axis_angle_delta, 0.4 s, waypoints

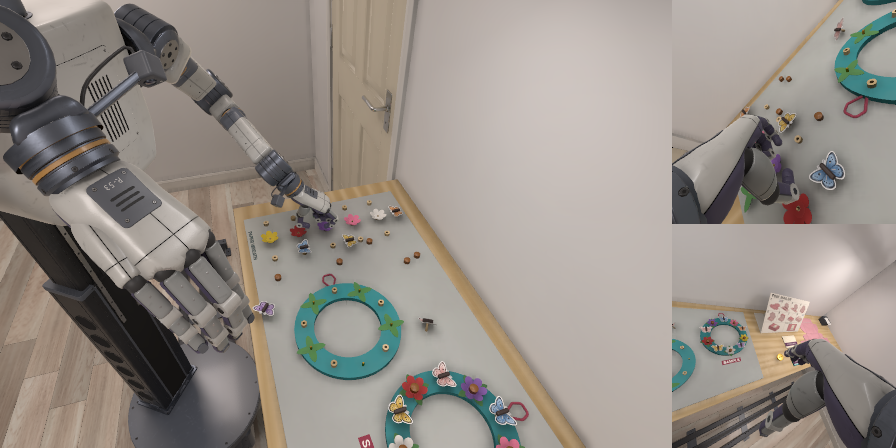R 450 -221 505, 0 0 -100, 98 -21 0, 96, tips 15 -12 123, 21 106 124, 4 106 125, -13 107 122, -28 104 102. L 363 332 65, 0 -1 -100, -95 -31 0, 23, tips 16 -20 106, 17 -73 108, 7 -44 74, -10 -40 66, -22 -39 60. Base. Camera 649 -390 800, -22 70 -68, 95 30 0

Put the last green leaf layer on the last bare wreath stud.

right position: 0.0 0.0 0.0
left position: -3.9 12.3 -1.7; rotation: 0.02 0.01 1.00 12.5; thumb: 0.0 0.0 0.1; index: 0.0 0.0 0.0; middle: 0.0 0.0 0.0; little: 0.0 0.0 -0.1
base: 0.0 0.0 0.0
